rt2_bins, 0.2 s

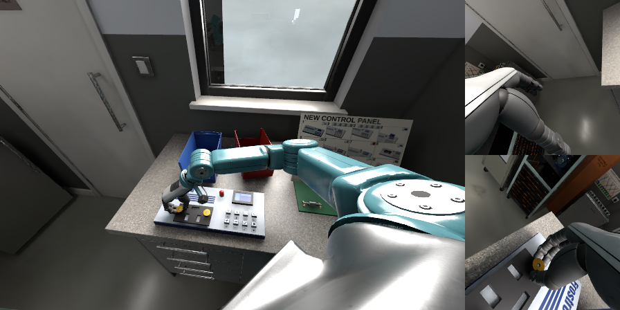R 454 -78 54, -1 -1 -100, 52 85 -1, 16, tips 14 32 124, 24 64 125, 6 61 125. L 419 320 352, 0 0 -100, -100 0 0, 96, tips 15 12 123, 21 -106 124, 4 -106 125. Base. Head -37 41. Camera 105 -51 566, 60 -45 -66, -60 -80 0

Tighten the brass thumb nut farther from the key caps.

0 128 127 128 127 126 49 251 128 125 129 128 129 128 128 129 129 128 128 128 128 128 128 0 128 128 128 128 128 128 128 128 128 128 128 128 128 128
